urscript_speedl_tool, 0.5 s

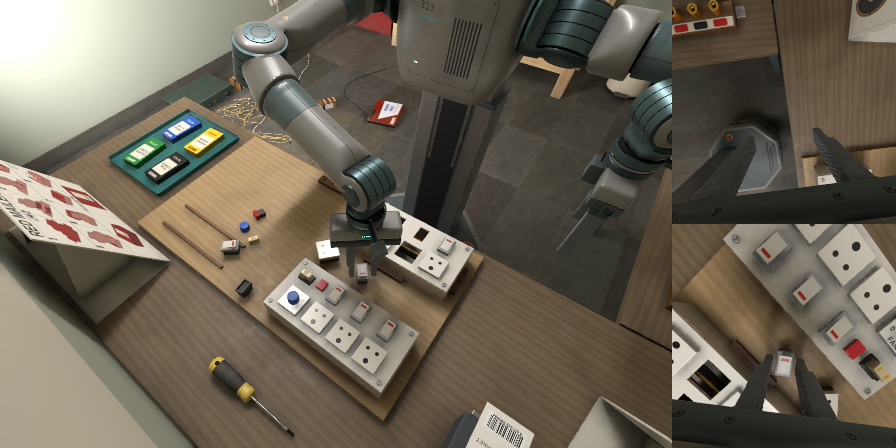R 38 677 405, 0 100 0, -100 0 -4, 35. L 431 560 410, 0 100 0, -60 0 -80, 90. Base. Camera 727, -2 79 62, 100 3 0

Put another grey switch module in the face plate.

speedl(in_tool([0.000, 0.000, 0.001, 0.00, 0.00, 0.00]), a=5) # right
rq_move(254) # right
speedl(in_tool([0.000, 0.000, 0.000, 0.00, 0.00, 0.00]), a=5) # left
rq_move(76) # left
set_base([0.000, 0.000, 0.000])
